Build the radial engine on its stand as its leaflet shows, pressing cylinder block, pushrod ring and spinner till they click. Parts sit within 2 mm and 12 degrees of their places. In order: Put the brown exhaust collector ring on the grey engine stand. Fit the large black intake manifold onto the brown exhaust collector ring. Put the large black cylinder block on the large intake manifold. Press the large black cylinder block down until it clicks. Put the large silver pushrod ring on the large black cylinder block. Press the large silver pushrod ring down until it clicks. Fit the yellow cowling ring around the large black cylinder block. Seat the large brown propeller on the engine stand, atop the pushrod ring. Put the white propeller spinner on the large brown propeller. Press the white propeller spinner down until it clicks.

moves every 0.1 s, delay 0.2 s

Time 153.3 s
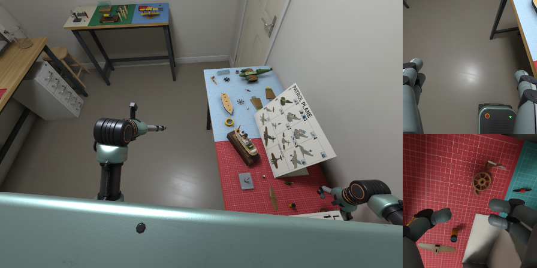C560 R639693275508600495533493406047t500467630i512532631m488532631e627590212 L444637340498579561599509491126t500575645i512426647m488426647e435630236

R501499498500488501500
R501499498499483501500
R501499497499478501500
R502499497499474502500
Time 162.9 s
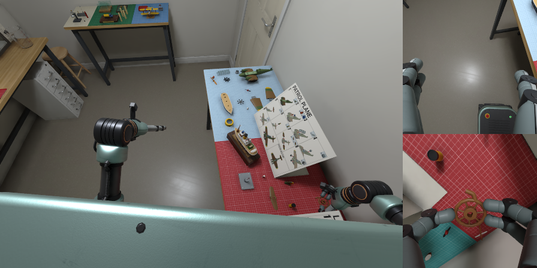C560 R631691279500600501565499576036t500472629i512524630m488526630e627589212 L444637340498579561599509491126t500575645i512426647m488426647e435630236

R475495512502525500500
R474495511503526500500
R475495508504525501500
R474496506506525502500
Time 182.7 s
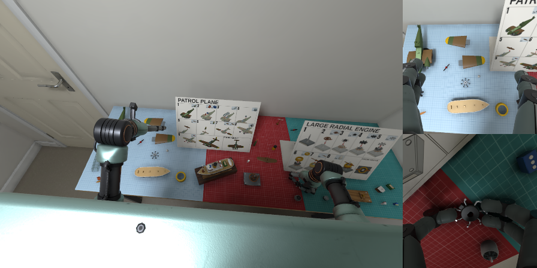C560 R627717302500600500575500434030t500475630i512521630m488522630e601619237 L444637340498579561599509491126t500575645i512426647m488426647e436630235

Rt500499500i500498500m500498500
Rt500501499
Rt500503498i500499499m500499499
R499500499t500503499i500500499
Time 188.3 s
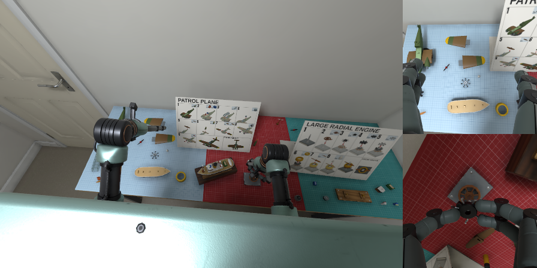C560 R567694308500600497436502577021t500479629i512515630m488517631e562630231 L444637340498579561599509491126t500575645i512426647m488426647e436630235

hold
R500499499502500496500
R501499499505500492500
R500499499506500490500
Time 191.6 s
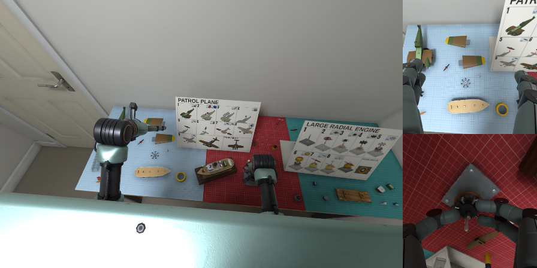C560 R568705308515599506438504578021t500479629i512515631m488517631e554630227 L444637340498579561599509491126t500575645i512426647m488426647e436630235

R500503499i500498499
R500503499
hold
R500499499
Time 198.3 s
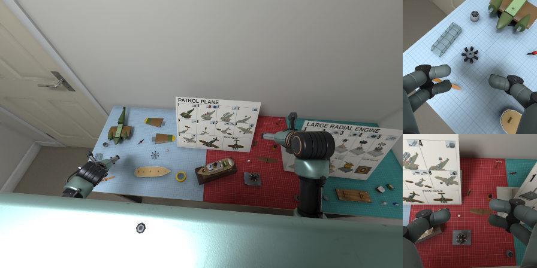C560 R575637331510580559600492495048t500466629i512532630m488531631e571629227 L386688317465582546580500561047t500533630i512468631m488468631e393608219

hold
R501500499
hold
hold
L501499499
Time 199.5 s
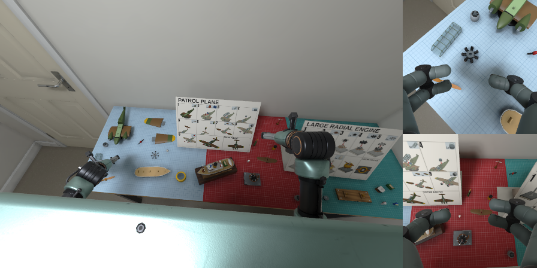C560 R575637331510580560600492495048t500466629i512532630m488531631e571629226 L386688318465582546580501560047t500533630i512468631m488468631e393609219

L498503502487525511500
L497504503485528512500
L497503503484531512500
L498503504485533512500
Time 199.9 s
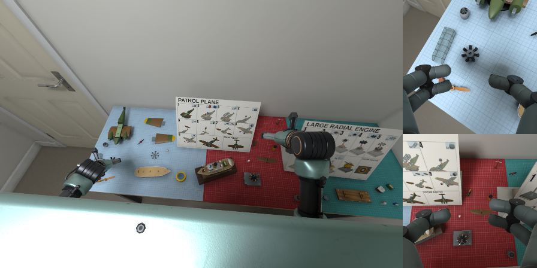C560 R575637331510580560600492495048t500466629i512532630m488531631e571629226 L385690319468585542594521528047t500533630i512468631m488468631e393609222

L498504503486532512500
L497503503486532511500
L497503503485533511500
L497503504486534510500
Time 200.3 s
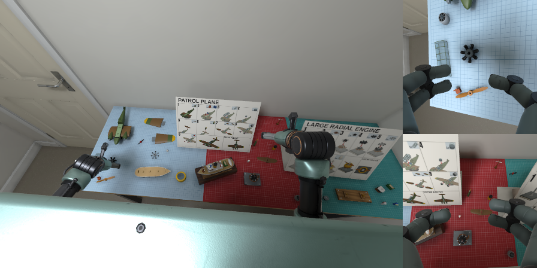C560 R575637331510580560600492495048t500466629i512532630m488531631e571629226 L384692320472589537589538476047t500533630i512468631m488468631e392610226

L498504503487534510500
L498503503487534509500
L498504503487535509500
L497503504488535508500
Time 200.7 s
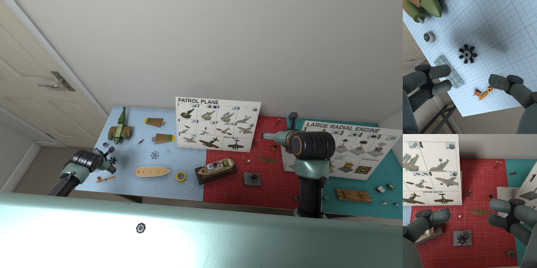C560 R575637331510580560600492495048t500466629i512532630m488531631e571629226 L383693322476592532564540434047t500533630i512468631m488468631e392610229

L498503503489534507500
L497503503489535507500
L497503503489536507500
L498503503489535506500
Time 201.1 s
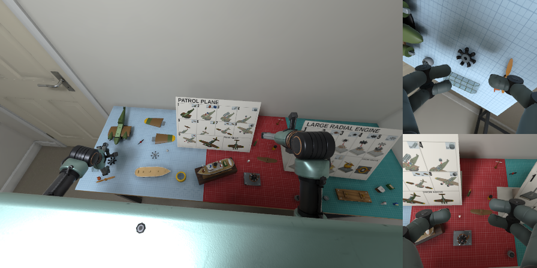C560 R575637331510580560600492495048t500466629i512532630m488531631e571629226 L382695324480594526518530406047t500533630i512468631m488468631e392611233

L498504503490536506500
L498504504491536505500
L497504503491537505500
L498503503491537504500
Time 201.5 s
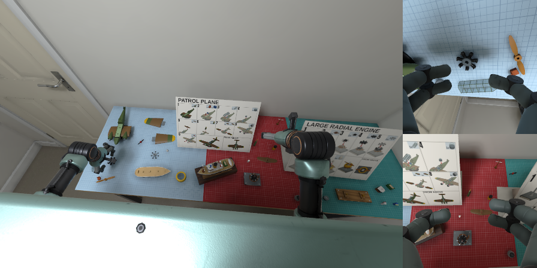C560 R575637331510580560600492495048t500466629i512532630m488531631e571629226 L380697325485597521466515407047t500533630i512468631m488468631e393613238

L498503503491536503500
L498503504492537503500
L497503504492537503500
L497504503493537502500
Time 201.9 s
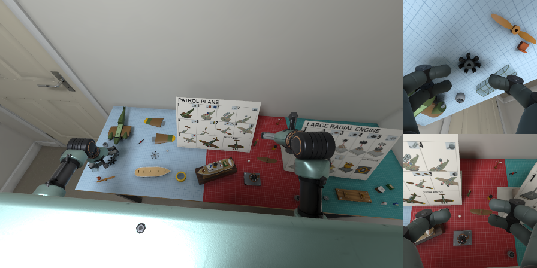C560 R575637331510580560600492495048t500466629i512532630m488531631e571629226 L379699327489598515422501437047t500533630i512468631m488468631e394614244

L497504503493538501500
L498503503493538501500
L498503504494537500500
L498504503495537500500
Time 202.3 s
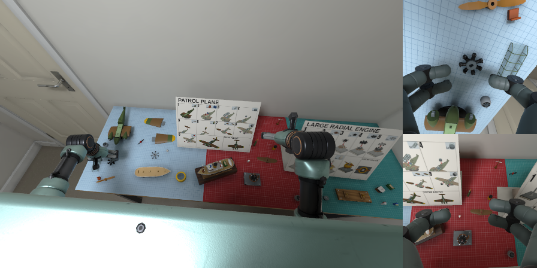C560 R575637330510580560600492495048t500466629i512532630m488531631e571629226 L378702329494599509401495487047t500533630i512468631m488468631e396614250

L497504504495537499500
L497506503495534499500
L498508503496529499500
L499514501498520499500
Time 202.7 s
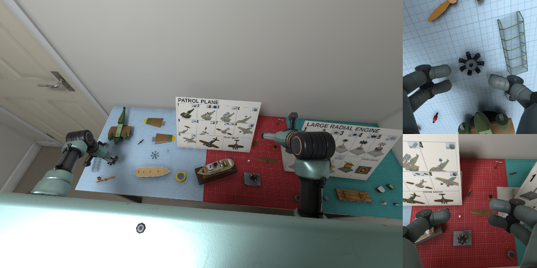C560 R575637330510580560600492495048t500466629i512532630m488531631e571629226 L377704331498600503408497540047t500533630i512468631m488468631e398615257

L500517500499512499500
L500515499
L501511500
L501506499
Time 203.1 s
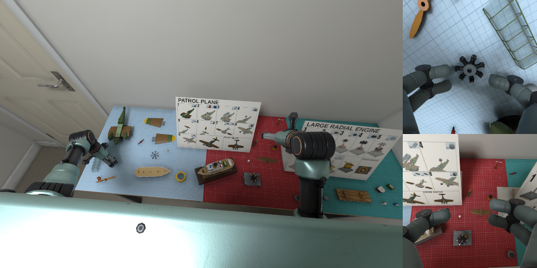C560 R575637330510580560600492495048t500466629i512532630m488531631e571629226 L376710331501600500422501562047t500533630i512468631m488468631e401615265

hold
hold
hold
hold
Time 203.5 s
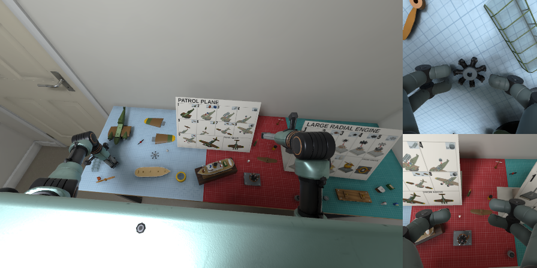C560 R575637330510580560600492495048t500466629i512532630m488531631e571629226 L376713331500600500422500562047t500533630i512468631m488468631e403615267

L500499499501501501500
L499500498
L499502498
L500504499
L501504499
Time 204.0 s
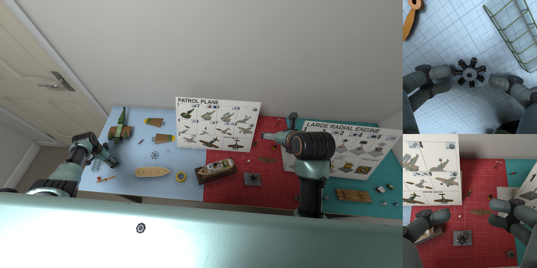C560 R575637330510580560600492495048t500466629i512532630m488531631e571629226 L376713331500600501422499563047t500533630i512468631m488468631e403615267

L501504499
L501503500
L501502499
L500501499
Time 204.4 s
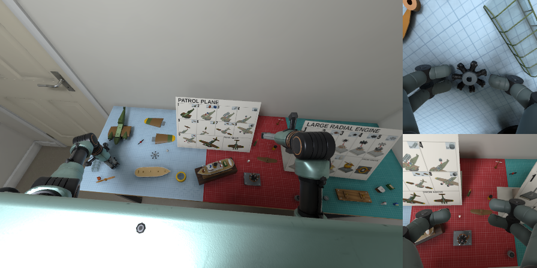C560 R575637330510580560600492495048t500466629i512532630m488531631e571629226 L376715331500600501422499563047t500533630i512468631m488468631e404615269

L500501499
L500501499
L501499499
hold
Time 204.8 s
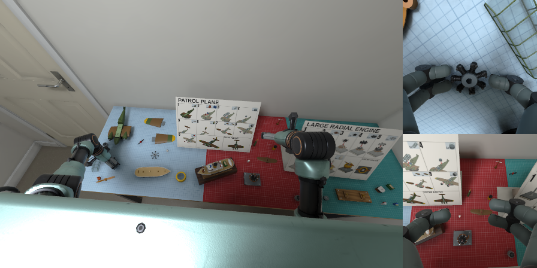C560 R575637330510580560600492495048t500466629i512532630m488531631e571629226 L376716331500600500422499563047t500533630i512468631m488468631e405615270

hold
hold
hold
hold
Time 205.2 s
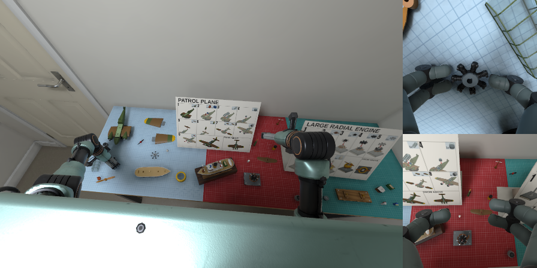C560 R575637330510580560600492495048t500466629i512532630m488531631e571629226 L376716331500600500422499563047t500533630i512468631m488468631e405615270

Lt500496500i500505500m500505500
L500499499
Li500505500m500505500
Lt500494500i500505500m500505500
Li500505500m500505500
Li500505500m500505500
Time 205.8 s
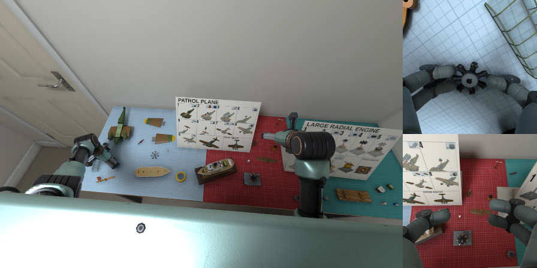C560 R575637330510580560600492495048t500466629i512532630m488531631e571629226 L376716331500600500422499563039t500529630i512473631m488473631e405615270

Lt500497500i500505500m500505500
Lt500501499i500501499m500501499
L500500499t500499499i500502499m500502499
Lt500498498
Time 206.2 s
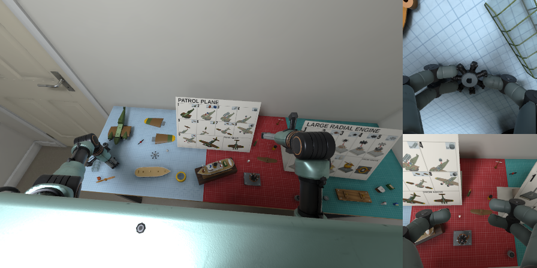C560 R575637330510580560600492495048t500466629i512532630m488531631e571629226 L376716331500600501422499563031t500526630i512477631m488477631e405615270

Lt500496498i500503499m500503499
Lt500496499
hold
hold
L501500499
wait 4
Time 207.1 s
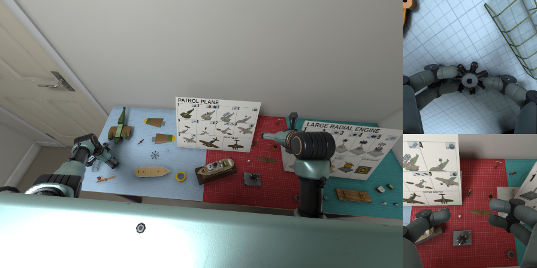C560 R575637330510580560600492495048t500466629i512532630m488531631e571629226 L376717331499600501422499563030t500525629i512478630m488478630e405615270

hold
L501498499
L501496499
L500492499
L500487499
L501480499501499500500
L503474499502497501500
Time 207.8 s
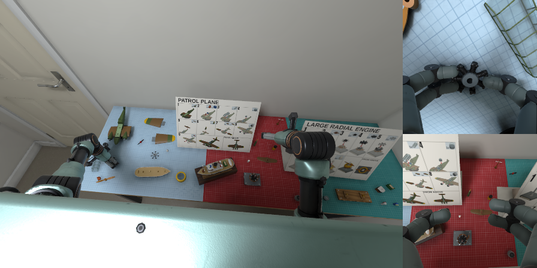C560 R575637330510580560600492495048t500466629i512532630m488531631e571629226 L376715331499600501422499563030t500525629i512478630m488478630e404615268

L507471499505491502500
L513472498509484503500
L519478497513478503500
L524481498516473503500
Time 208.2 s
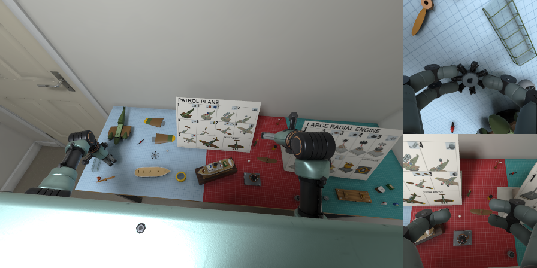C560 R575637330510580560600492495048t500466629i512532630m488531631e571629226 L377706331498600504419496558030t500525629i512478630m488478630e399615258

L526483499519471501500
L526484499520471500500
L526484498521471498500
L526484498522471496500
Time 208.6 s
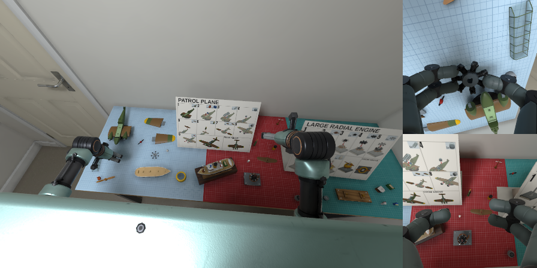C560 R575637330510580560600492495048t500466629i512532630m488531631e571629226 L386697331488596524404483522030t500525629i512478630m488478630e397616242

L525485498521472493500
L526484499519473490500
L526484500516473486500
L527484500513473482500
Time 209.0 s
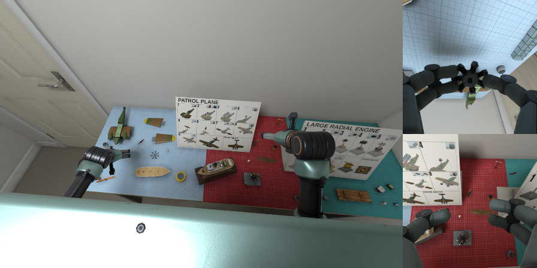C560 R575637331510580560600492495048t500466629i512532630m488531631e571629226 L396691331478587545404488476030t500525629i512478630m488478630e402618229

L527484499510473479500
L527484499509473478500
L526484500508473477500
L526483500507473477500
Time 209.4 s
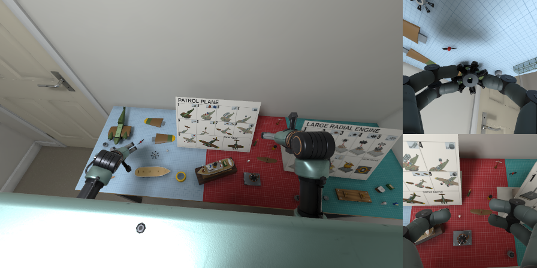C560 R575637331510580560600492495048t500466629i512532630m488531631e571629226 L409683332480582553425522437030t500525629i512478630m488478630e409620223

L526483499506474477500
L527483499506474477500
L527483500505473476500
L527483500505473476500
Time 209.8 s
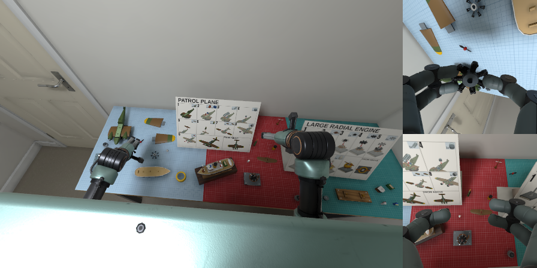C560 R575637331510580560600492495048t500466629i512532630m488531631e571629226 L419677332485582555460546420030t500525629i512478630m488478630e413622222

L526483500504474476500
L527483499503474476500
L526483500502475477500
L523485500502477479500
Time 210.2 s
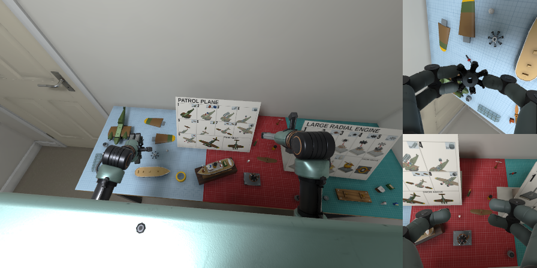C560 R575637331510580560600492495048t500466629i512532630m488531631e571629226 L432669333493582556518557420030t500525629i512478630m488478630e424625221

L517488500501482484500
L511492499501488489500
L505496499
hold
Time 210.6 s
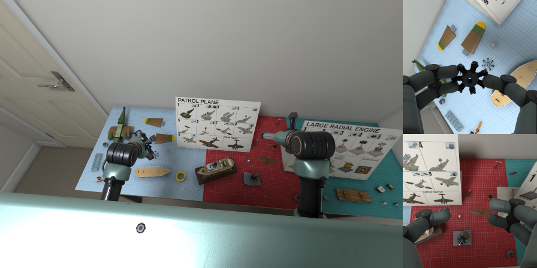C560 R575637331510580560600492495048t500466629i512532630m488531631e571629226 L440664333498582557553549431030t500525629i512478630m488478630e431627222

L499499499500500500500
hold
L500499499
hold
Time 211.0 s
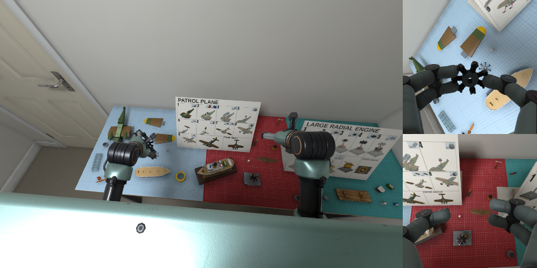C560 R575637331510580560600492495048t500466629i512532630m488531631e571629226 L441663333499582557558547434030t500525629i512478630m488478630e432627221

B498498494
B495494483
B491489470
B488485459
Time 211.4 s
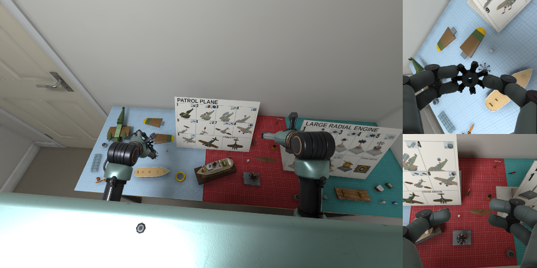C560 R575637330510580560600492495048t500466629i512532630m488531631e571629227 L442664333499582557559547434030t500525629i512478630m488478630e432627221

B484482449
B481479440
L501499498 B479476433
B477474426
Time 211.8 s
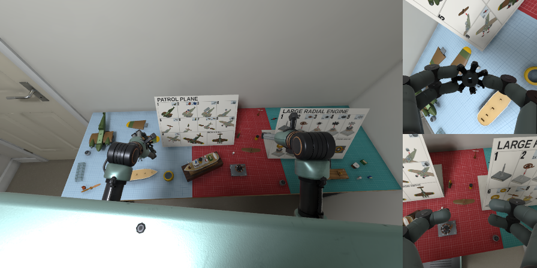C560 R575637330510580560600492495048t500466629i512532630m488531631e570629228 L441663332499582557558547434030t500525629i512478630m488478630e431627220

B476474422
B475473421
B475473421
B477474425
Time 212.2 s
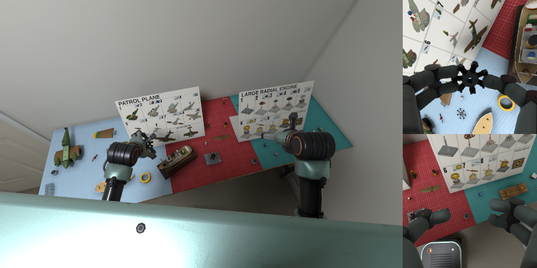C560 R575637330509580560600492495048t500466629i512532630m488531631e569629229 L441663333499582557558547434030t500525629i512478630m488478630e430627220

B478476429
B479477433
B482480443
B485483450
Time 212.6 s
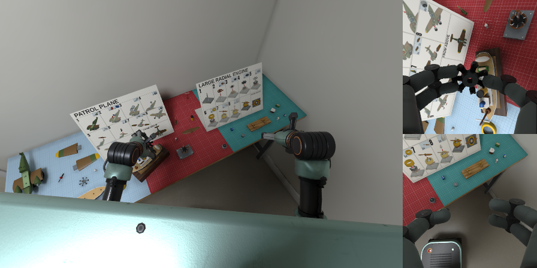C560 R575637331509580560600492495048t500466629i512532630m488531631e569629229 L441663333499582557558547434030t500525629i512478630m488478630e430627221

B489487462
B493491474
B496495486
hold
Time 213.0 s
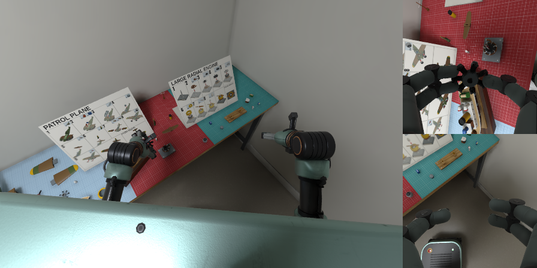C559 R574637331509579560600493495048t500466629i512532630m488531631e570629228 L441663333499582557558547434030t500525629i512478630m488478630e431627222

hold
hold
hold
hold
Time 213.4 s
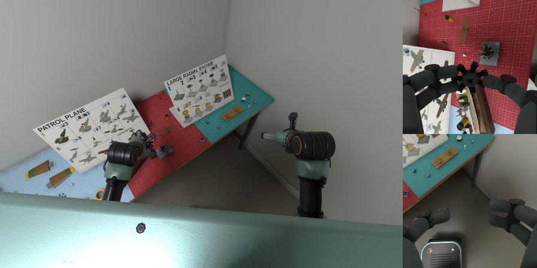C560 R575637331510580560600492495048t500466629i512532630m488531631e571629226 L441663333499582557558547434030t500525629i512478630m488478630e432627221

hold
L501504501497500500500
L502510505493500499500
L504517511487500499500
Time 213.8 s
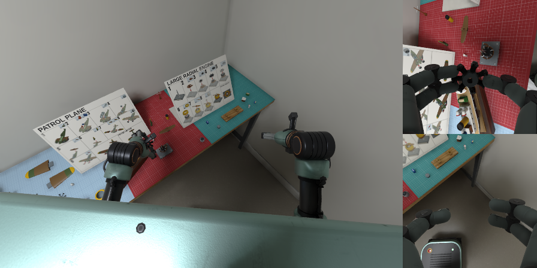C560 R575637331510580560600492495048t500466629i512532630m488531631e571629227 L441664333499583556558546433030t500525629i512478630m488478630e432627223

L505524514482499498500
L507529517479499498500
L507531517478499498500
L507532518477499498500
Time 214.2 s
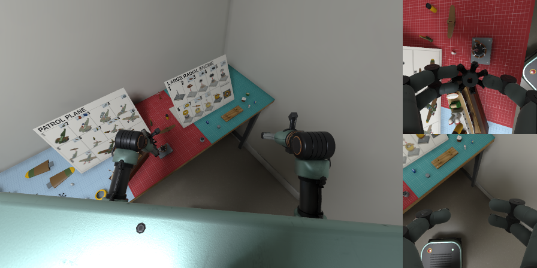C560 R575637331510580560600492495048t500466629i512532630m488531631e571629226 L443673338501592538560530426030t500525629i512478630m488478630e435629234

L507532517477499498500
L506529514480500499500
L505526511484500499500
L503519505491500499500
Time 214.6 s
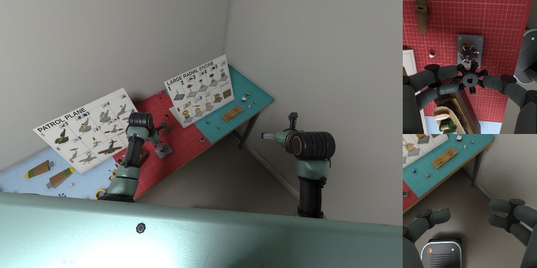C560 R575637330510580560600492495048t500466629i512532630m488531631e571629226 L446687344503600506561503421030t500525629i512478630m488478630e439628258

L501512501496500500500
L500506499
hold
hold
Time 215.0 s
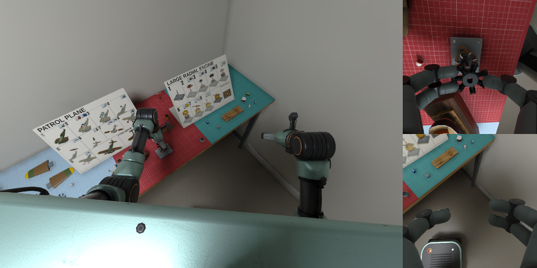C560 R575637330510580560600492495048t500466629i512532630m488531631e571629225 L447694346504600493561492421030t500525629i512478630m488478630e441625271

hold
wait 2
L499499499
L498499499
hold
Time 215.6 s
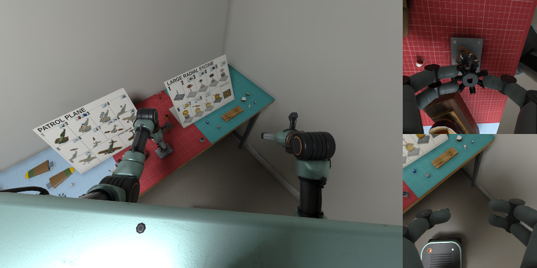C560 R575637330510580560600492495048t500466629i512532630m488531631e571629226 L447695347504600494561493421030t500525629i512478630m488478630e441624272

hold
hold
L500500499
L500500499500499500500
L500501499
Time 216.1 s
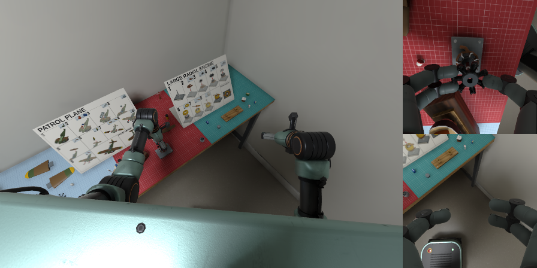C560 R575637330510580560600492495048t500466629i512532630m488531631e571629226 L447695347504600494561493421030t500525629i512478630m488478630e441624272

L500503500
L500504499501500500500
L500504499
L500505498
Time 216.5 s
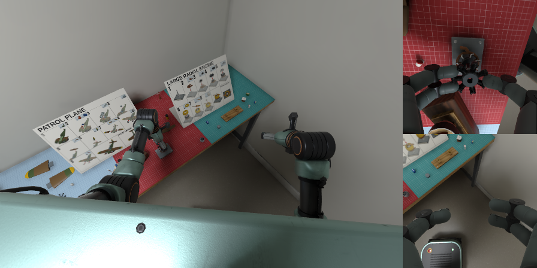C560 R575637330510580560600492495048t500466629i512532630m488531631e571629226 L447696347504600494562493422030t500525629i512478630m488478630e441624272

L500504499
L500504499
L500504499
L500504499
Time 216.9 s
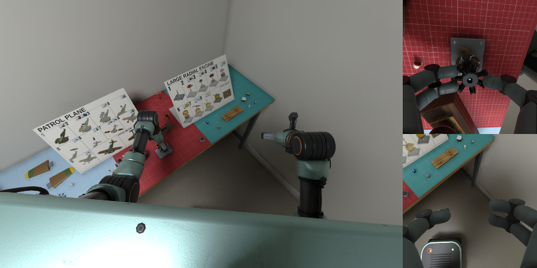C560 R575637330510580560600492495048t500466629i512532630m488531631e571629226 L447698347504600494562493422030t500525629i512478630m488478630e441624272

L500504499
L500504499
L500504499
L500505499
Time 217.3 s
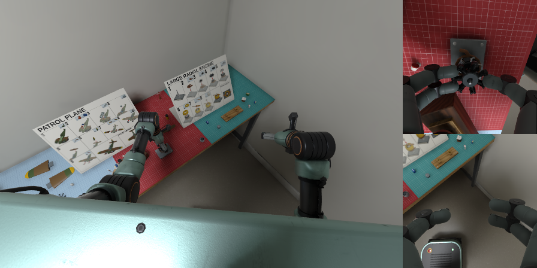C560 R575637330510580560600492495048t500466629i512532630m488531631e571629226 L447700347504600494562493422030t500525629i512478630m488478630e441624272

L500505499
L500504499
L500503499
L500503499
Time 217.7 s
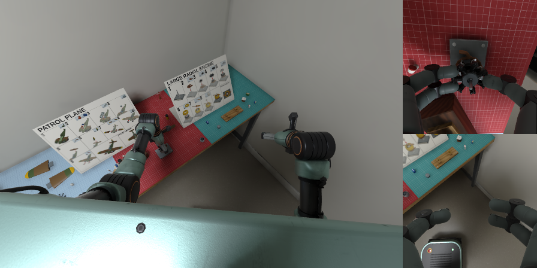C560 R575637330510580560600492495048t500466629i512532630m488531631e571629226 L447703347504600494562493422030t500525629i512478630m488478630e441624273

L500503499
L500503499
L500502499
L500502499
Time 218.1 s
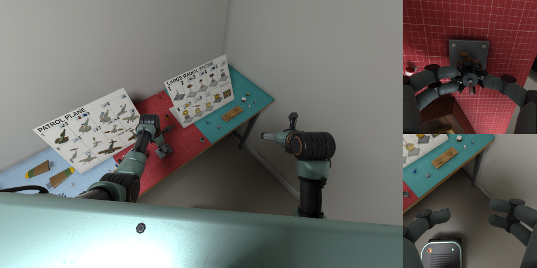C560 R575637330510580560600492495048t500466629i512532630m488531631e571629226 L447705347504600494562493422030t500525629i512478630m488478630e441624274

L500499499
hold
hold
hold
